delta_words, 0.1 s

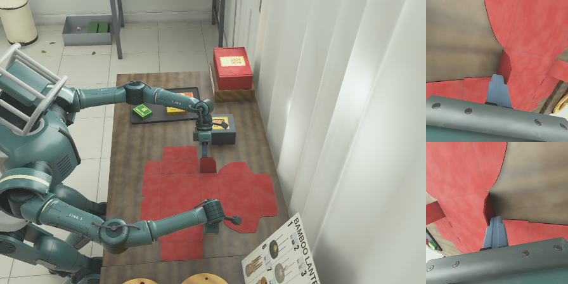R 28 1287 895, -4 89 46, 5 46 -89, 0. L 7 1285 1195, 2 89 -46, 6 -46 -88, 0. Base. Camera 1341, 2 71 71, 100 -3 0

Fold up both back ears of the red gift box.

R left 1 down 5 away 30 tipaway 0 open 1 L right 2 down 5 near 30 tipaway 0 B500500500
